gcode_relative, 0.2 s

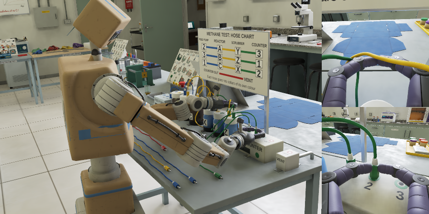R 649 -73 97, 88 48 0, 48 -88 0, 7, tips 0 -13 130, 0 11 131. L 683 181 142, 96 18 -21, 18 -98 0, 0, tips 0 10 131, 0 -3 132. Base. Camera -127 -1296 629, 27 92 -28, 95 -30 -7

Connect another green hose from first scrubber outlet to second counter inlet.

T1 G91 G1 X0.0 Y0.0 Z0.0 A0.0 B0.0 C0.0 S0.0
T2 G91 G1 X-15.3 Y-2.6 Z0.4
T2 M100 (thumb) 0.0 -3.5 -0.3
